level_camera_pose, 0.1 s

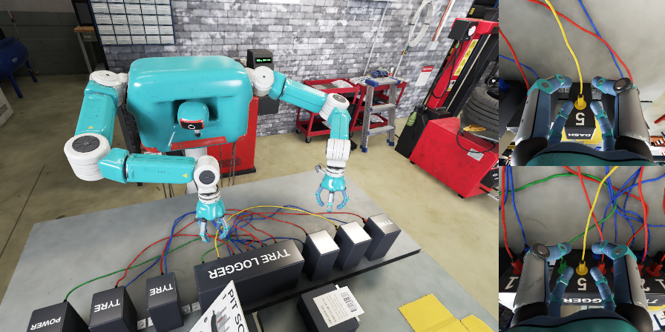R -77 624 486, 6 98 -17, 91 -13 -39, 45, tips 0 -30 123, 29 0 123, 0 29 124, -28 0 124. L 327 629 631, 8 98 -20, 39 15 91, 44, tips 0 29 124, 28 0 124, 0 -28 123, -28 0 123. Base. Camera 1591, 3 60 80, 100 -6 0
R481656372506598483591487461045t500500500i500500500m500500500r500500500 L582657408508598480539515591044t500500500i500500500m500500500r500500500 B500500500

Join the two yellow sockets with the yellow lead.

R475653380507598483591487461089t500475500i526500500m500526500r474500500 L581654418508598480539515591088t500525500i526500500m500475500r475500500
